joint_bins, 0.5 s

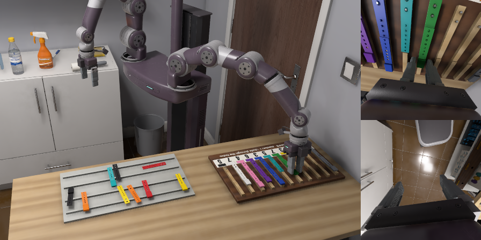R joints 3 -4 32 125 0 27 -3, 307 -202 179, 1 0 -100, 0 100 0, 94. L joints 105 63 16 51 9 43 -44, -65 740 43, 7 16 -98, -93 37 -1, 28. Torso joints 721. Base. Camera 1026 1266 950, -57 -63 -53, -76 65 3

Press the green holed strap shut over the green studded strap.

128 128 128 128 128 128 128 255 130 115 131 142 108 141 140 24 128 128 128 128
